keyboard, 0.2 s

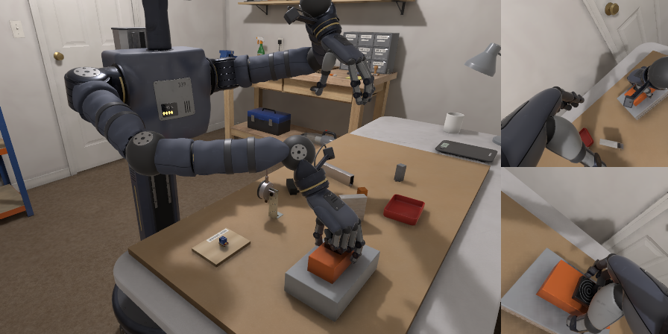R 184 444 563, 0 100 0, 75 0 -66, 44, tips 15 5 124, 15 86 125, 6 44 74, -10 40 66, -21 39 60. L 209 164 775, 0 100 0, -65 0 76, 96, tips 15 12 123, 21 -106 124, 4 -106 125, -13 -107 122, -28 -104 102. Base. Camera 1282, 0 41 91, 100 -1 0

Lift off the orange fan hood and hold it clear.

R> x8 thumb 0 2 0 index 0 -2 0
